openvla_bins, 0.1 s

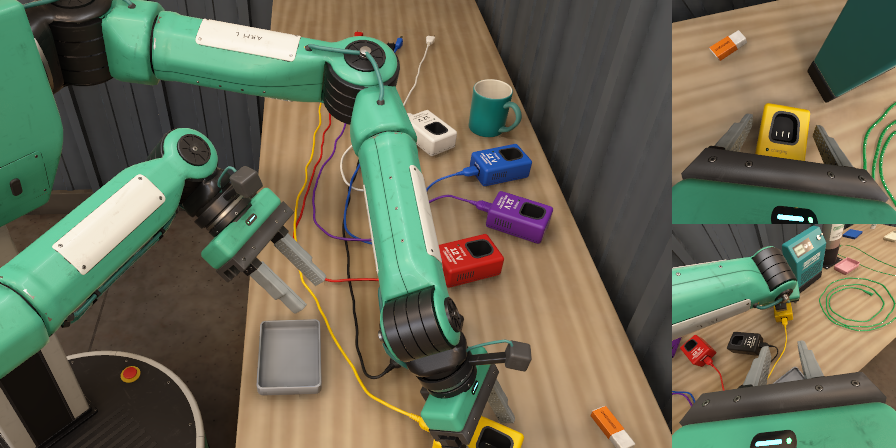R -38 79 799, 70 70 16, -46 60 -65, 40. L 195 278 820, 48 79 38, -47 60 -65, 90. Camera 795, 0 -74 -68

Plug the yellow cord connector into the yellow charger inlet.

116 130 126 128 128 128 93 121 115 123 128 128 128 208
